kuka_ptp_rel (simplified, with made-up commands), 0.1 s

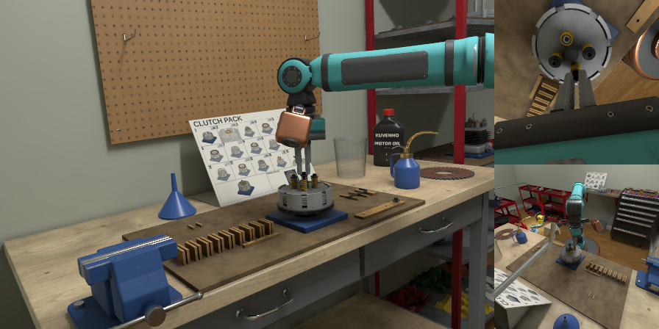R joints -20 5 85 0 90 -109, 666 222 150, 0 0 -100, -78 -62 0, 8. Camera 3 968 361, 75 -64 -19, -66 -75 -8

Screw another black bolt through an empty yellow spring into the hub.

PTP_REL {A1 0.00, A2 0.01, A3 -0.02, A4 0.13, A5 -0.09, A6 0.48}
GRIP(0.4)
